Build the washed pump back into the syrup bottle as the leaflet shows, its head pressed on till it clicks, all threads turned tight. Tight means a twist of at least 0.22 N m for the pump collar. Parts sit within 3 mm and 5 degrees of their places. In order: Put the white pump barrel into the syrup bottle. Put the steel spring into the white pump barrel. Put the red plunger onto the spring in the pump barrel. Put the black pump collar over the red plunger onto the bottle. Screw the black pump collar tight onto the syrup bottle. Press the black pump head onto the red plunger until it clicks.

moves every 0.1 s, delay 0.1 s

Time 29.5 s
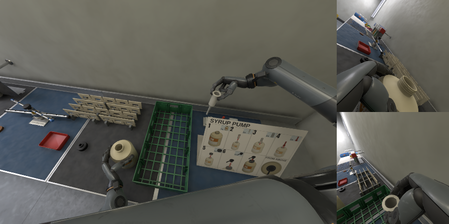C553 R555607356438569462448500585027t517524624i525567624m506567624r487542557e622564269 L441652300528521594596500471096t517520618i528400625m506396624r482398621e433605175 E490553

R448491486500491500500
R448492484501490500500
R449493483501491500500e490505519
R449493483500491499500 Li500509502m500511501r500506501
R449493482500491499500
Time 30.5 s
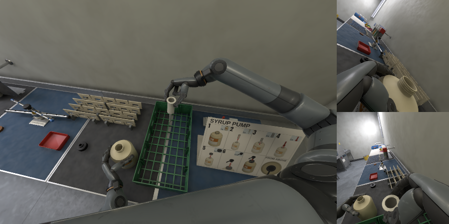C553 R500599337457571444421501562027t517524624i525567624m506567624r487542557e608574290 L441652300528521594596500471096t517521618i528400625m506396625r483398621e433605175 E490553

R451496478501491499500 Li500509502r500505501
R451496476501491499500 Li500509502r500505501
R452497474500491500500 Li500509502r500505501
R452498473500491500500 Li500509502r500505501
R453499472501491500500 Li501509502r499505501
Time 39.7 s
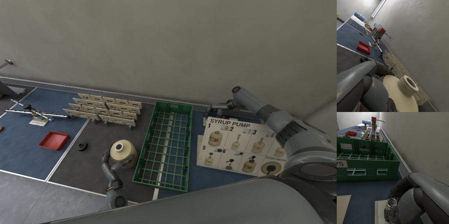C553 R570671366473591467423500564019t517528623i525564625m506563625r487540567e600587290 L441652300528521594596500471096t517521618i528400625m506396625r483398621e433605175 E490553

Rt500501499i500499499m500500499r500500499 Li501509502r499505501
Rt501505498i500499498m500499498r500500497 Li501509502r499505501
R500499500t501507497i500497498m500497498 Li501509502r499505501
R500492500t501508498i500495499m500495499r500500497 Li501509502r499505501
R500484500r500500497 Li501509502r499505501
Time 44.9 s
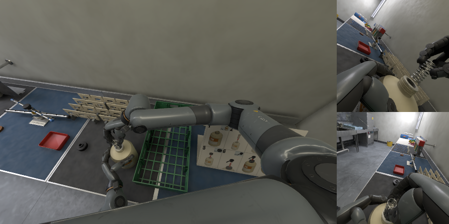C553 R443627303488591459404500529017t517528623i525562625m506561625r487542557e562586311 L441652300528521594596500471096t518521618i528400625m506396625r483399621e433605175 E490553

R499505501504500502500 Li501508501r499505501
R500506500504500502500 Li501508501r499505501
R500506500 Li501508502r499505501
R500506500501500500500 Li501508502r499505501
R500505500 Li501508502r499505501
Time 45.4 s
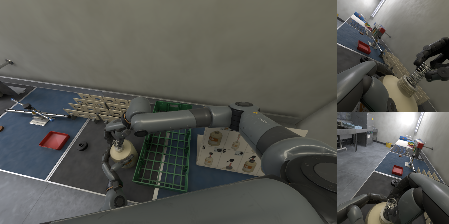C553 R442630303486592464404496529017t517528623i525562625m506561625r487542557e563588309 L441652300528521594596500471096t518521618i528401625m506396625r483398621e433605175 E490553

R500505500 Li501508501r499505501
R500506500 Li501508501r499505501
R500506500 Li501508501r499505501
R500506500 Li501508502r499505501
R500505500 Li501508502r499505501
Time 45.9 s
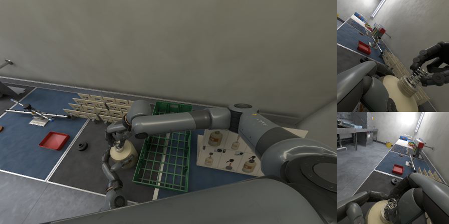C553 R442633303486593465404497529017t517528623i525562625m506561625r487542557e563589309 L441652300528521594596500471096t518521618i528401625m506396625r482398621e433605175 E490553

R500503500 Li501508502r499505501
Li501508502r499505501
Li501508501r499505501
Li501508501r499505501
Rt501506499i500497499m500497499 Li501508501r499505501
Rt500502500i500499500m500499500 Li501508502r499505501
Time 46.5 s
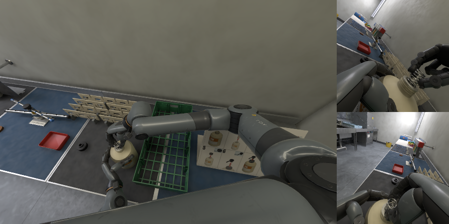C553 R442634303486593465404496529017t517528623i525562625m506561625r487542557e563590308 L441652300528521594596500471096t518521618i528401625m506396625r482398621e433605175 E490553

Rt500499500i500501500m500501500 Li501508502r499505501
Rt500499500m500501500 Li501508502r499505501
Rt500498500i500502500m500502500 Li501508502r499505501
Rt500498500i500503500m500503500 Li501508501r499505501
Rt500495500i501507500m500507500r500499501 Li501509501r499505501
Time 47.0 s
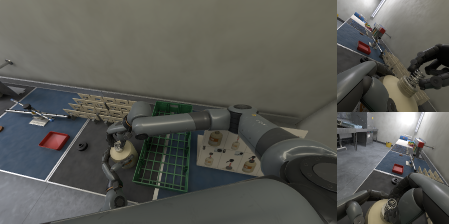C553 R442634303486593465404496529021t516526624i525564625m506563625r487542557e563590308 L441652300528521594596500471096t518521618i528400625m506396625r483398621e433605175 E490553

Rt500490500i501511500m500513500r500499505 Li501508501r499505501
Rt500493500 Li501508502r499505501
Rr500499506 Li501508502r499505501
Rr500499505 Li501508502r499505501
Rr500499504 Li501508502r499505501
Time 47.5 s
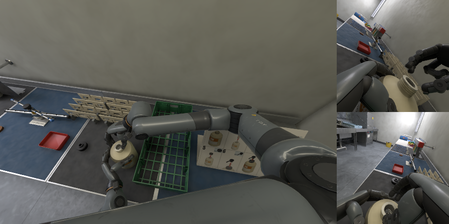C553 R442634303486593465404496529042t516518624i526575625m506576625r487541563e563590308 L441652300528521594596500471096t518521618i528401625m506396625r482398621e433605175 E490553

R501497501 Li501508502r499505501
R506480507r500500501 Li501508501r499505501
R513463514r500500501 Li501509501r499505501
R523457517500501500500 Li501508501r499505501
R531459517500503500500 Li501508502r499505501
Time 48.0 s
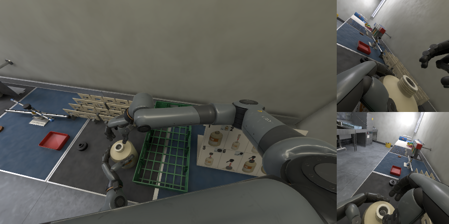C553 R446624307485593465405496529042t516518624i526576625m506576625r487540566e566586310 L441652300528521594596500471096t518521618i528401625m506396625r482398621e433605175 E490553

R537462516499504500500e535475501 Li501508502r499505501
R539464516499505500500 Li501508502r499505501
R540465516499506500500 Li501508502r499505501
R540467515499506499500 Li501508502r499505501
R542469516499506499500 Li501509501r499505501
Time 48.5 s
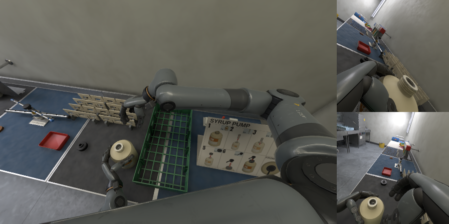C553 R466604316482592466408496538042t516518624i526576625m506576625r487540567e584574310 L441652300528521594596500471096t518521618i528400625m506396625r482398621e433605175 E490553

R544472518499506499500 Li501509501r499505501
R546477519499505500500 Li501508501r499505501
R548481519499505500500 Li501508502r499505501
R549488519498506500500 Li501508502r499505501
R551493520499506500500 Li501508502r499505501
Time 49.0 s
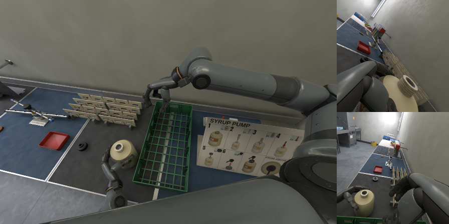C553 R490591325478592467412496548042t516518624i526576625m506576625r487540567e604561300 L441652300528521594596500471096t518521618i528401625m506396625r482398621e433605175 E490553

R552499521499506499500e528474467 Li501508502r499505501
R552503521499506499500 Li501508502r499505501
R551506521499506499500 Li501509502r499505501
R550507520499506500500 Li501509501r499505501
R550506520499506500500 Li501509501r499505501
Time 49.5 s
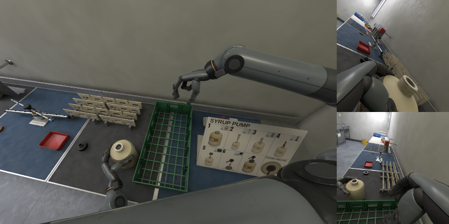C553 R517592336475592469418497558042t516518624i526576625m506576625r487540567e618549283 L441652300528521594596500471096t518521618i528400625m506396625r482398621e433605175 E490553

R551507519499505499500 Li501508501r499505501
R550510519499505499500 Li501508502r499505501
R549513519499506499500 Li501508502r499505501
R549518519499506499500 Li501508502r499505501
R547522518500506500500 Li501508502r499505501
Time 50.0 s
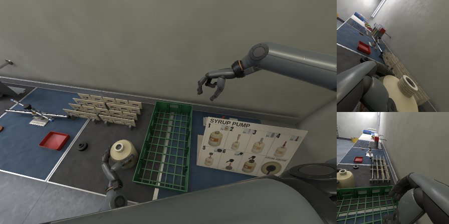C553 R544597347472591470425498566042t516518624i526576625m506576625r487540567e622540272 L441652300528521594596500471096t518521618i528401625m506396625r482398621e433605175 E490553

R545528517500506500500 Li501508502r499505501
R542531516499506499500 Li501509502r499505501
R539535515499506499500e501516502 Li501509501r499505501
R537537514500506500500e500517505 Li501509501r499505501
R536539514500506500500 Li501508501r499505501
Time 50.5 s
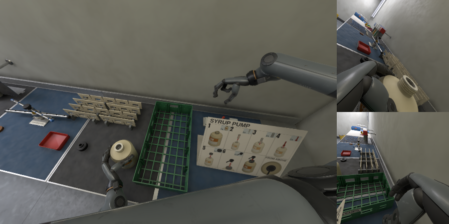C553 R566613356468591473433499574042t516518624i526576625m506576625r487540567e623545271 L441652300528521594596500471096t518521618i528401625m506396625r482398621e433605175 E490553

R536539514499506499500 Li501508502r499505501
R535539513499506499500 Li501508502r499505501
R533541512500505499500 Li501508502r499505501
R530543512500504499500 Li501508502r499505501
R527546510500503499500 Li501508502r499505501
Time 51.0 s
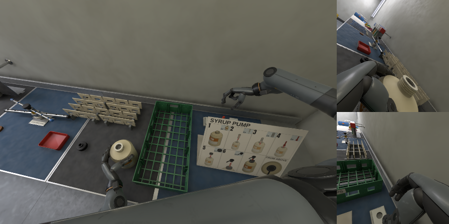C553 R585634363466591475441500580042t516518624i526576625m506576625r487540567e621558274 L441652300528521594596500471096t518521618i528401625m506396625r482398621e433604174 E490553

R517549506 Lt497492502i501509502r499505501
R507548502e485528512 Li501509502r499505501
R501530501 Li501509501r499505501
R500509501 Li501509501r499505501
Li501508501r499505501
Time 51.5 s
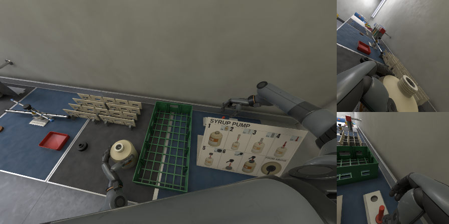C553 R591656366466591475442500582042t516518624i526576625m506576625r487540567e614574280 L441652300528521594596500471096t518521618i528401625m506396625r483398621e433605175 E490553

Li501507501r499505501
Li501507501r499505501
R500500500 Li501508502r499505501
R498507498t501501500i500498500m500498500 Li501508502r499505501
R494518496t501505499i500497499m500497499r500500499 Li501508502r499505501
R491527494t500502500i500497500r500501500 Li501508501r499505501
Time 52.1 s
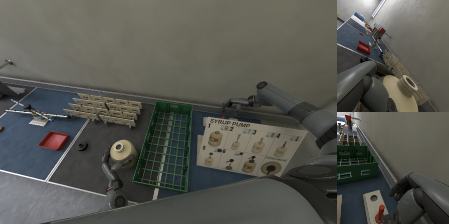C553 R591656366466591476442500582042t516518624i526575625m506576625r487540567e614575280 L441652300528521594596500471096t518521618i528401625m506396625r483398621e433605175 E490553

R490530493 Li501508501r499505501
R492523494t500504500i500498500m500497500r500500499 Li501508501r499505501
R496510498t500499500i500499500m500501500r500499500 Li501507502r499505501
R499502500t500503500i500497500m500499500 Li501507502r499505501
Rt500501500i500499500m500499500r500500501 Li501508502r499505501
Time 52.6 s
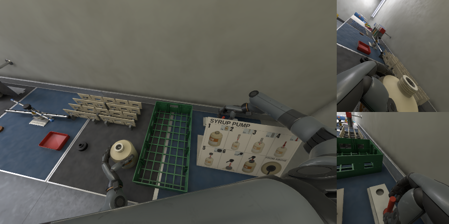C553 R587668363466591476442500582034t517522623i526572625m506572624r487540566e611581280 L441652300528521594596500471096t518521618i528401625m506396625r483398621e433605175 E490553

Rt500503500i500499500 Li501508501r499505501
Rt500503500i500495500m500496500 Li501508501r499505501
Rt500504500m500496500 Li501508501r499505501
Rt500504500i500495500m500496500 Li501508502r499505501
Rt500504500i499495500m500496500 Li501507502r499505501
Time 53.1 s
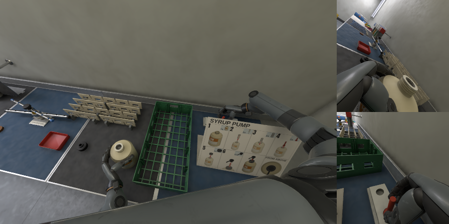C553 R587668363466591476442500582026t517525623i525566625m506569624r487540567e611581280 L441652300528521594596500471096t518521618i528401625m506396625r483398621e433605175 E490553

Rt500503500i499495500m500496500 Li501508502r499505501
Rt500503500i499494500m500496500 Li501508501r499505501
Rt500504500i499494500m500496500 Li501508501r499505501
Rt500504500i499494500m500496500 Li501508501r499505501
Rt500504500i499494499m500496500 Li501508502r499505501
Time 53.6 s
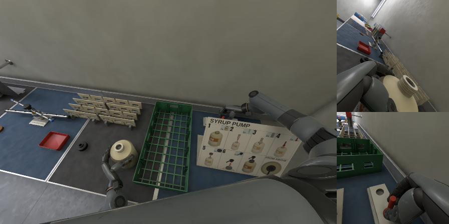C553 R587668363466591476442500582014t517531623i525558625m506563624r487540567e611581280 L441652300528521594596500471096t518521618i528401625m506396625r483398621e433605175 E490553

Rt500499500i500497499m500496500 Li501507502r499505501
Ri500499499m500496500 Li501508502r499505501
Rm500496500 Li501508501r499505501
Rm500495500 Li501508501r499505501
Rm500495500 Li501508501r499505501
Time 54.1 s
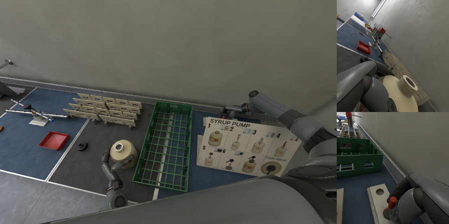C553 R587668363466591476442500582011t517529624i524556624m506557624r487540567e611581280 L441652300528521594596500471096t518521618i528401625m506396625r483398621e433605175 E490553

Ri500501500m500495500 Li501508502r499505501
Rt500506499i500499500m500500499r500500499 Li501507502r499505501
Rt501509498i500497499m500500498r500500497 Li501508502r499505501
Li501508501r499505501
R500496500t500506499m500498499r500500497 Li501508501r499505501
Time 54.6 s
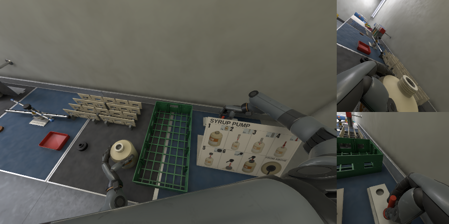C553 R587668363466591476442500582008t517532623i524557625m506555624r487540565e611581280 L441652300528521594596500471096t518521618i528401625m506396625r483398621e433605175 E490553

R500488500t500505499r500500497 Li501508501r499505501
R500481500r500500497 Li501508502r499505501
R500479500r500500497 Li501507502r499505501
R499484500 Li501508502r499505501
Li501508501r499505501
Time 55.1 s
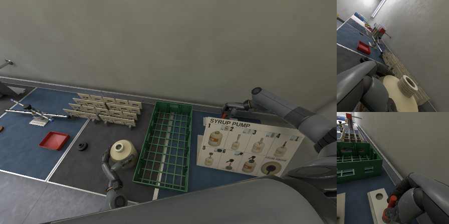C553 R587660363466591476442500582007t516532623i524557624m506555624r487540561e614577278 L441652300528521594596500471096t518521618i528401625m506396625r483398621e433605175 E490553

Rr500501499 Li501508501r499505501
Li501508501r499505501
Li501508502r499505501
R494490500500499501500e503491501 Li501507502r499505501
R484474500500496501500 Li501508502r499505501
R471465500500494500500 Li501508501r499505501
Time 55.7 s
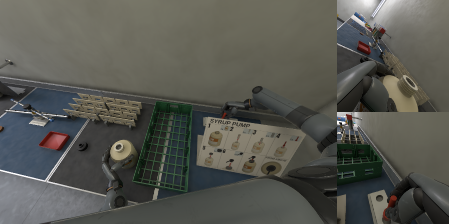C553 R586658363465591475442500581007t516532623i524557624m506555624r487541559e615575278 L441652300528521594596500471096t518521618i528401625m506396625r483398621e433605175 E490553

R459469498500494500500 Li501508501r499505501
R453474498500494500500t501506499i500495499r500501499 Li501508501r499505501
R450476498501494500500t501507498m500497499 Li501508502r499505501
R449478498501494500500r500501498 Li501507502r499505501
R449480496500493501500e496494511 Li501508502r499505501
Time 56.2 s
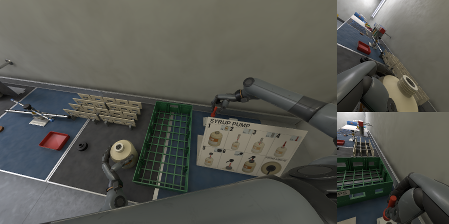C553 R565642362469591473433500574007t516532624i524556625m506554624r487542559e618567278 L441652300528521594596500471096t518521618i528401625m506396625r483398621e433605175 E490553

R448480494500493501500t501506498m500498499 Li501508501r499505501
R449482491500494501500t501505499i500496498 Li501508501r499505501
R449485486500494501500r500500501 Li501508501r499505501
R450487484501494500500 Li501507502r499505501
R451489481501494500500m500499500 Li501507502r499505501
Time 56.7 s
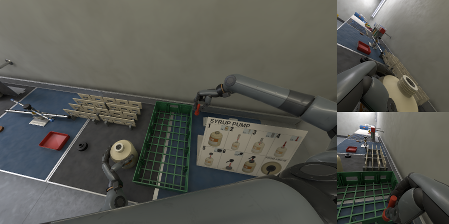C553 R538633357471591469425499566007t517532623i524556624m506554624r486542557e615565284 L441652300528521594596500471096t518521618i528401625m506396625r483398621e433605175 E490553

R451490478501494501500 Li501508502r499505501
R452492476500494501500e492504511 Li501508501r499505501
R452493475500494501500 Li501508501r499505501
R452493474500493501500 Li501508501r499505501
R452493474500493500500 Li501508502r499505501
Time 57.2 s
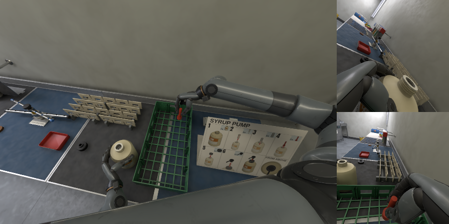C553 R512628345475591467418498557007t517532623i524556624m506554624r487542558e611567289 L441652300528521594596500471096t518521618i528401625m506396625r483398621e433605175 E490553

R452493475501494500500 Li501507502r499505501
R452494475501494501500 Li501508502r499505501
R453494474500494501500 Li501508501r499505501
R452493473500494500500 Li501508501r499505501
R453493474501494500500 Li501508501r499505501
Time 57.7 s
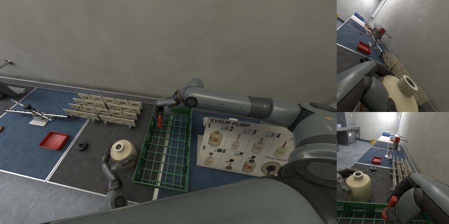C553 R487624330478591465412497547007t517532623i524556624m506554624r487542558e600575298 L441652300528521594596500471096t518521618i528401625m506396625r483398621e433605175 E490553

R453494475501494501500e468511518 Li501508502r499505501
R453494474500494501500 Li501507502r499505501
R453494474500494500500 Li501508502r499505501
R453495473501494500500 Li501508501r499505501
R452496473501494501500r500499501 Li501508501r499505501
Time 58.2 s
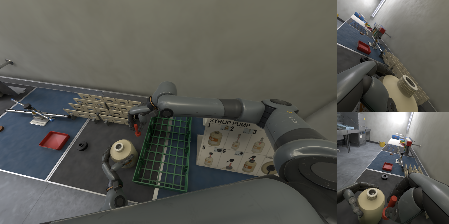C553 R462621316483591463407497536007t517532623i524556624m506554624r487542558e582582307 L441652300528521594596500471096t518521618i528401625m506396625r483398621e433605175 E490553

R456503475500495501500 Li501508501r499505501
R464515480t501506499m500498499 Li501508502r499505501
R476517487500499500500t502507498i500495499r500501499 Li501507502r499505501
R490510494t502508498r500501498 Li501508502r499505501
Li501508501r499505501
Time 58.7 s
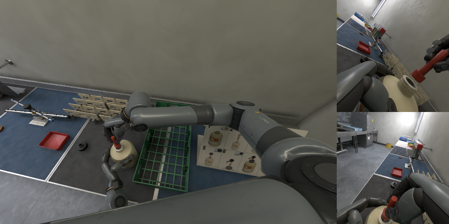C553 R442625304486591462404497529007t517532624i524556624m506554624r487542559e563587310 L441652300528521594596500471096t518521618i528401625m506396625r483398621e433605175 E490553

Rt501504499i500495498 Li501508501r499505501
R500500500m500499499r500500501 Li501508501r499505501
R500501500501500501500 Li501508502r499505501
R501504500t501505499i500496499 Li501507502r499505501
R502505501502500501500 Li501508502r499505501
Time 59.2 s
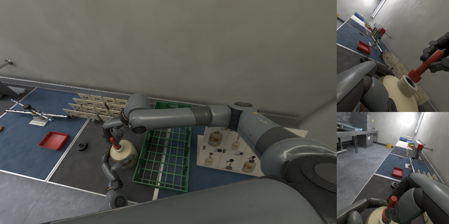C553 R441625303485592463404496529007t517532624i524556624m506554624r487543558e562588309 L441652300528521594596500471096t518521618i528401625m506396625r483398621e433605175 E490553

R502505501502500501500 Li501508501r499505501
R501506500502500501500 Li501508501r499505501
R500506500 Li501508501r499505501
R500506500 Li501508502r499505501
R500506500 Li501507502r499505501
